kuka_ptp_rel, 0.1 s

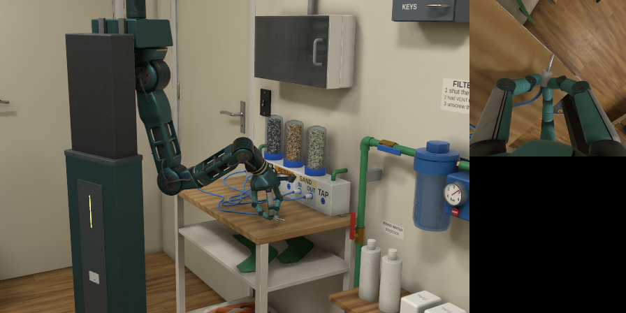R joints 72 7 116 34 -92 127, 261 -347 49, 5 -15 -99, -98 18 -8, 6, tips 0 -20 152, 6 4 149, -6 3 148. Torso joints 636. Base. Camera -1212 -1376 662, 76 61 -23, 62 -78 0

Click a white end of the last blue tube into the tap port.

PTP_REL {A1 -2.13, A2 3.58, A3 -0.10, A4 0.41, A5 -3.06, A6 1.61}
GRIP(28.7)
SET_thumb({thumb_x 0.0, thumb_y -1.1, thumb_z 1.1})
SET_index({index_x 1.9, index_y 0.9, index_z 2.0})
SET_middle({middle_x -1.9, middle_y 0.9, middle_z 2.0})
